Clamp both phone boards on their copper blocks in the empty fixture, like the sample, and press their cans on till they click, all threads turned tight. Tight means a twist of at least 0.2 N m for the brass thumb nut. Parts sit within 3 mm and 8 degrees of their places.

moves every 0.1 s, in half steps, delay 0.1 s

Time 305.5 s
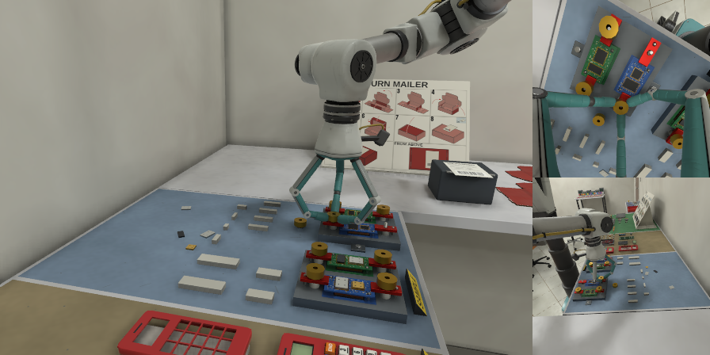C517 R529573402501600504464504407020t500484667i514508667m486508667e596478452

R502496500500558502500
hold
hold
hold
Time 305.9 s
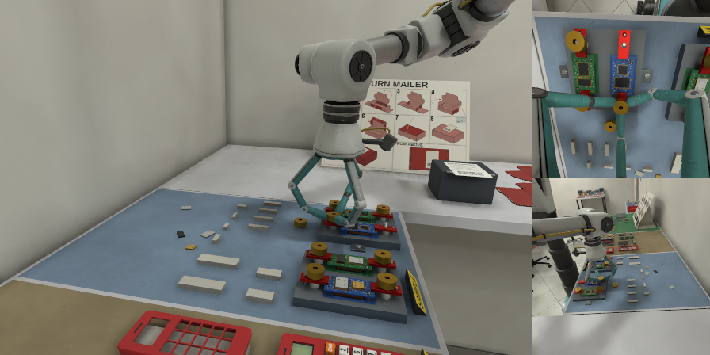C517 R529573402501600504435504424020t500484667i514508667m486508667e597480452

hold
R502498500500494500500t500503499i497498498m503497499
R502498500500482500500t500501500i499500500m500500501
R503496497500442498500t500499500i501500500m499501500
R503496497499402496500t500498500i501501500m498501500
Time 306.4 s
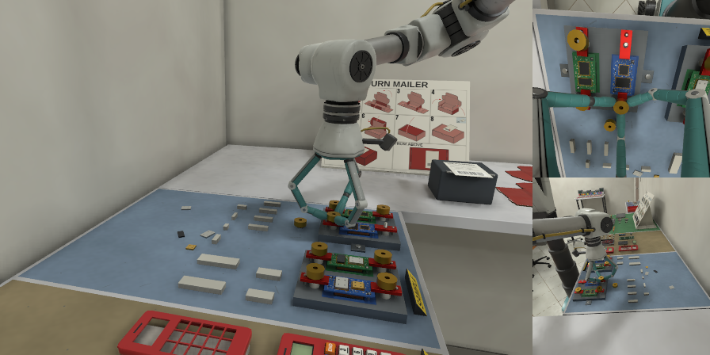C517 R529573402501600504439504421021t500483667i514509667m486508668e597480452

R502498498499372494500t500497499i502500499m498501499e492480508
R502498498499360494500t500497500i502501500m498501500
R502498498499356494500t500498500i502501500m498501500
R502498498499356494500m498501500
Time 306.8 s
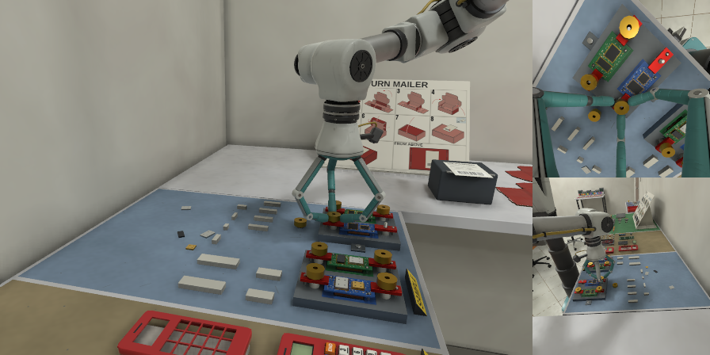C517 R529573402501600504505504400026t500480667i517510667m483509667e595478453

R502498498499356496500i501500500
R502498498499356496500
R502498498499354494500t500499500
R502496498499354494500t500499501i501500501
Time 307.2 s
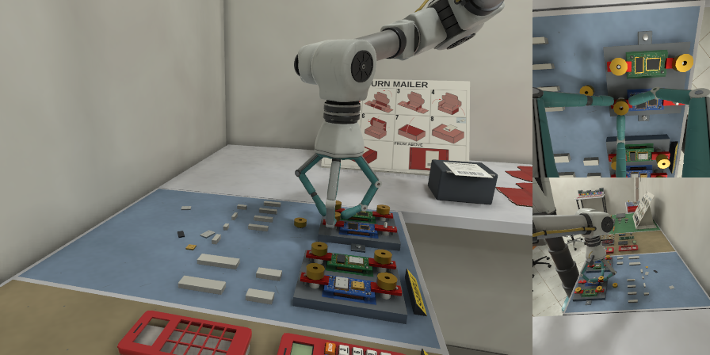C517 R529573402501600504583502444029t500479667i518510667m482510667e594475453

R502498498499354494500
R502498498499356494500
R502498498499356494500
R502498498499356494500
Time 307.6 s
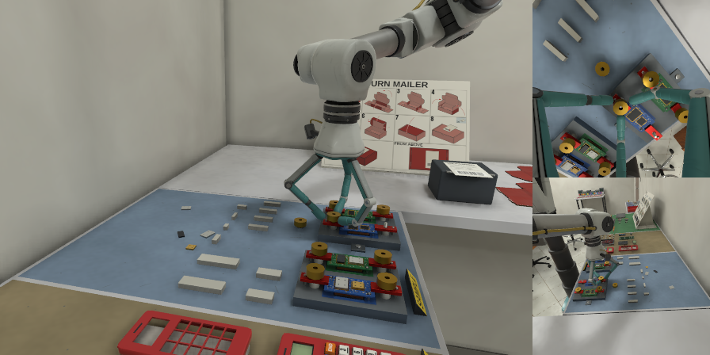C517 R529573402501600504599498513030t500478668i519510668m482510667e593475454

R502498498497354495500
R501498496497354495500e497478507
R502498498497354495500
R500496498499356496500
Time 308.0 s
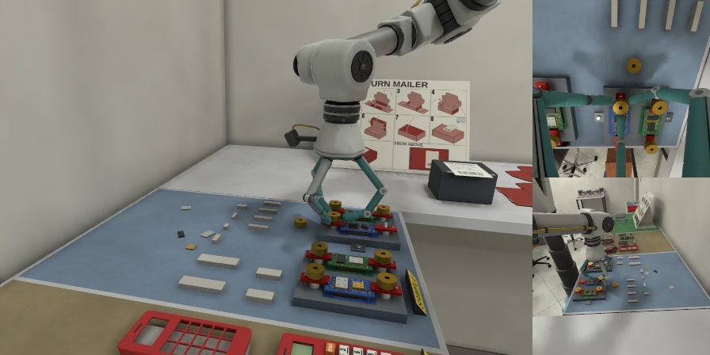C517 R529573402501600504548496588030t500479668i519510668m482510667e592472454

R500498498499356496500
R499496496499356496500
R502498498499354494500
R502496498499354494500
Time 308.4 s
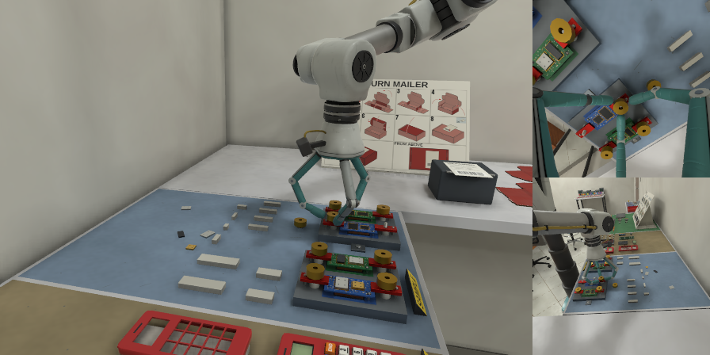C517 R529573402501600504468496595030t500478668i519510668m482510667e591471455

R502498498499354494500
R502498498499356494500
R502498498499356494500
R502498498499360494500t500503500i497499500m502499501
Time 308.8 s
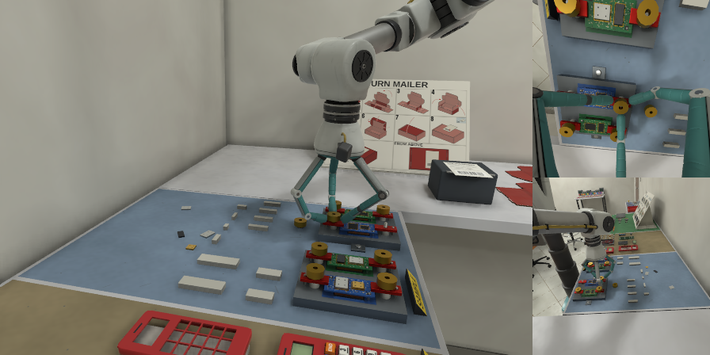C517 R529573402501600504413499549030t500478668i519510668m482510667e590470455

R502498498499382496500t500505500i495498500m504498501
R501498496499416496500t500505500m504498500
R501498496500472498500t500502499i498499499m502499499
R502498498500524500500t500504497i496497497m504498497
